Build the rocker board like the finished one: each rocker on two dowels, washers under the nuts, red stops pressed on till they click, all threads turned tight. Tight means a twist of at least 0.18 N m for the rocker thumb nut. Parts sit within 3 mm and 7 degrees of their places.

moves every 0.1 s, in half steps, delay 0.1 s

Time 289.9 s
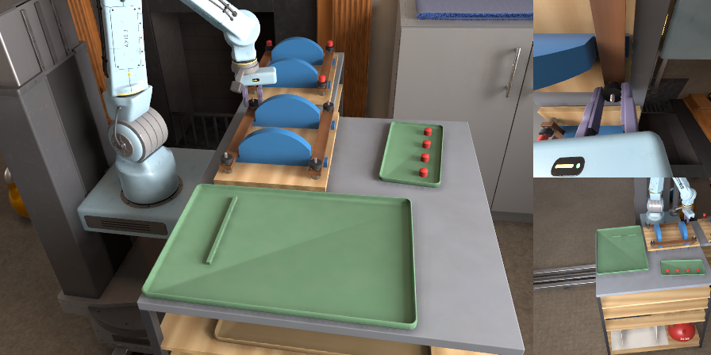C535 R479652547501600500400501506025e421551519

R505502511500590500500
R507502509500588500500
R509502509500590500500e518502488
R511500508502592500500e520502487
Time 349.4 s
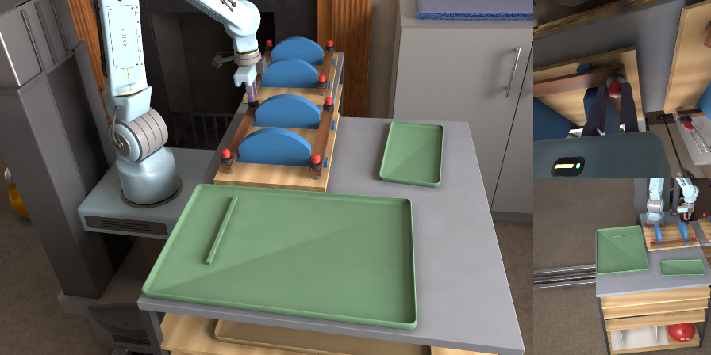C535 R482648549507600498519501598025e418551520

hold
R500498500
R500490500
R500482500
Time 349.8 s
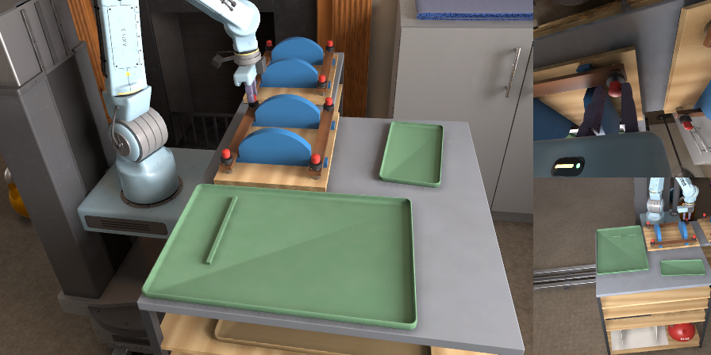C535 R482647549507600498519501598024e418550520

R500482500501500504500
R498486498501500506500
R498494486501500508500
R495500477501500508500
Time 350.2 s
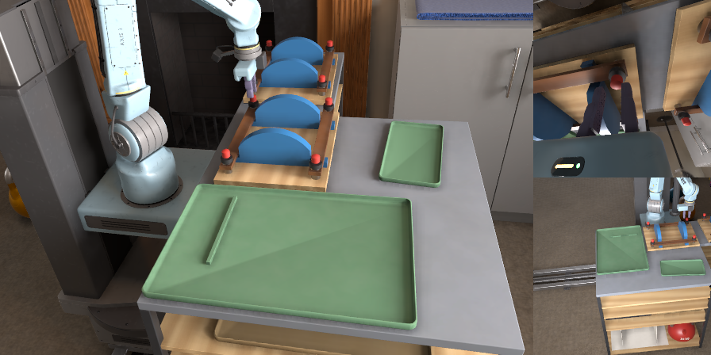C535 R482644548504600499519501598024e416550522

R499506482501500506500
R499512494
R500516500
R498516500
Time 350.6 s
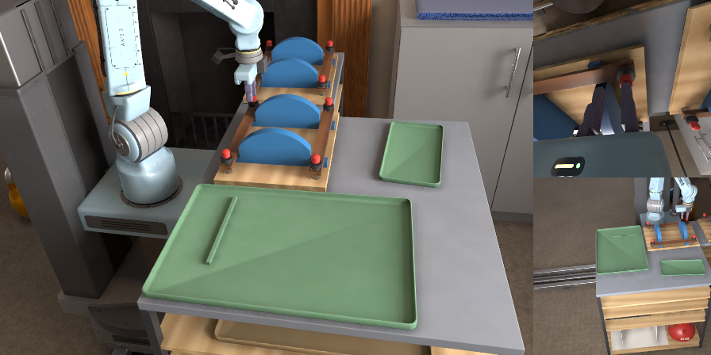C535 R482645545500600499519501598024e417550521

R498520500
R498524500
R498524500
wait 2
R498504500
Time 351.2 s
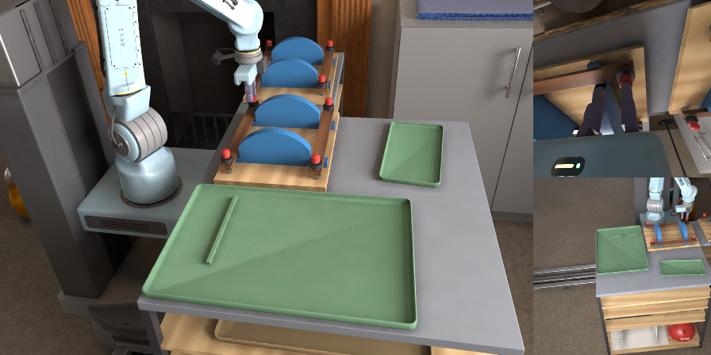C535 R482645546501600499519500598024e418550520

R498482500500500502536
R500444500e454500540
R502414500e438502552
R500408500e448504541
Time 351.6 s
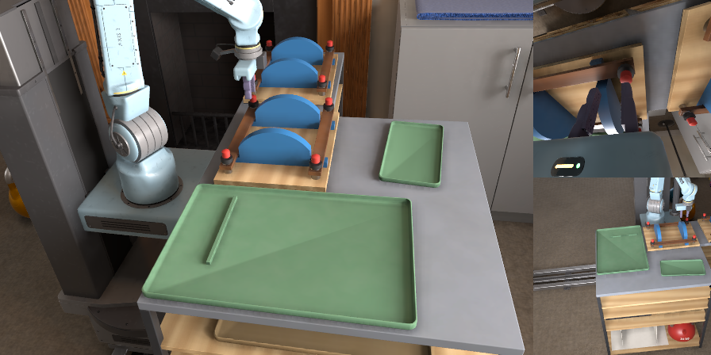C535 R482640545500600499519500598038e412551525

R500412500
R500430500
R500452500
R500476500
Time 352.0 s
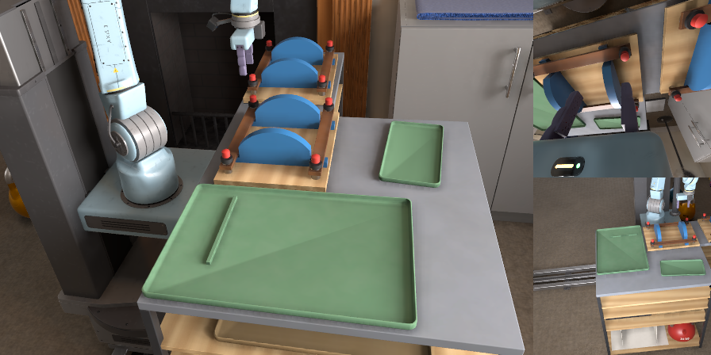C535 R481621545500600499519501598060e403552531

hold
hold
hold
hold
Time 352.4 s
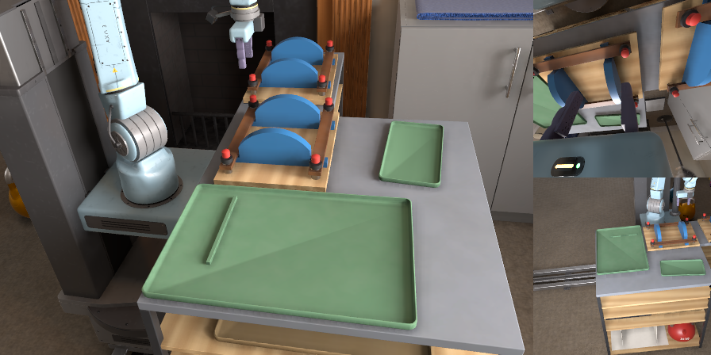C535 R481618545500600499519501598060e403552531

hold
hold
hold
hold
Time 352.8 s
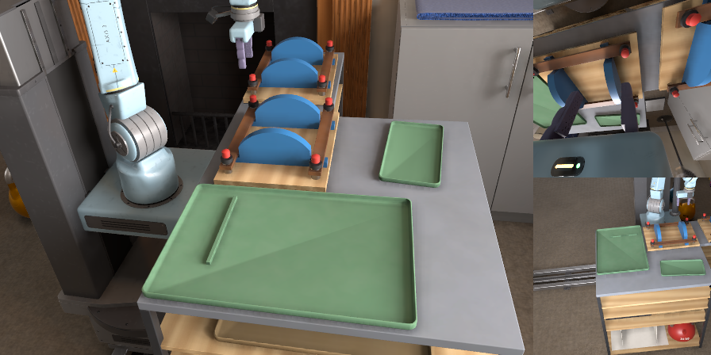C535 R481618545500600499519501598060e403552531

hold
hold
hold
hold
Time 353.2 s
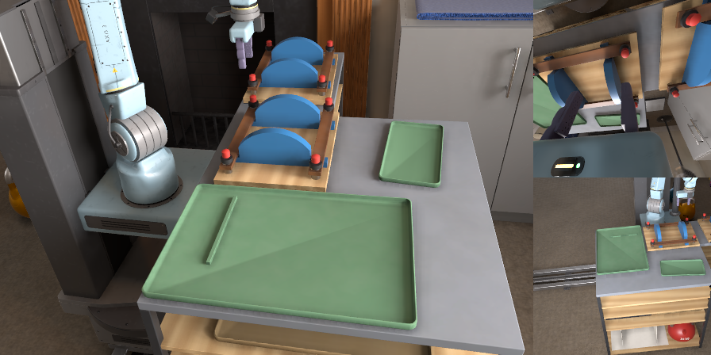C535 R481618545500600499519501598060e403552531

done
